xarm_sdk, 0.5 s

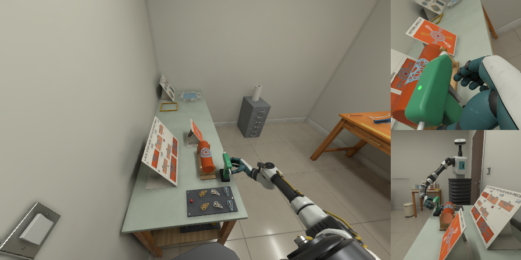R 472 -396 104, 43 84 -34, 88 -47 -3, 74, tips 15 2 125, 21 92 126, 4 91 125, -12 92 121, -27 91 109. Base. Camera 73 -36 769, 75 -27 -61, -34 -94 0
arm.set_servo_cartesian([472.3, -396.0, 104.4, -174.9, -69.9, 57.3])
arm.set_gripper_position(654)
arm.move_thumb(14.9, 2.5, 124.5)
arm.move_index(20.7, 91.6, 125.7)
arm.move_middle(3.6, 91.2, 125.3)
arm.move_ring(-12.3, 91.8, 121.4)
arm.move_little(-26.5, 90.7, 108.6)
base.move(0.0, 0.0, 0.0)

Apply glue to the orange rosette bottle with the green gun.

arm.set_servo_cartesian([478.4, -384.3, 100.0, -174.7, -69.9, 57.5])
arm.move_thumb(14.9, 2.6, 124.5)
arm.move_index(20.6, 91.7, 125.7)
arm.move_middle(3.6, 91.3, 125.3)
arm.move_ring(-12.2, 91.9, 121.4)
arm.move_little(-27.3, 93.7, 107.3)
